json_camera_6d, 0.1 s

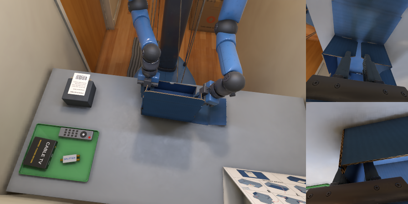R -30 -36 956, -10 75 65, 99 16 -2, 31. L 202 -5 906, -42 31 85, -14 91 -39, 31. Base. Camera 896, 5 -41 -91
{"right": {"position": [-0.030, -0.036, 0.956], "rotation": [0.117, -0.642, 0.757, 0.988, 0.155, -0.020], "gripper": 0.031}, "left": {"position": [0.202, -0.005, 0.906], "rotation": [0.896, 0.286, 0.338, -0.141, 0.908, -0.394], "gripper": 0.031}, "base": [0.000, 0.000, 0.000]}

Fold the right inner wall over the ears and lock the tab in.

{"right": {"position": [-0.035, -0.030, 0.965], "rotation": [0.117, -0.652, 0.749, 0.988, 0.156, -0.019], "gripper": 0.021}, "left": {"position": [0.202, 0.000, 0.916], "rotation": [0.900, 0.278, 0.334, -0.140, 0.913, -0.383], "gripper": 0.034}, "base": [0.000, 0.000, 0.000]}
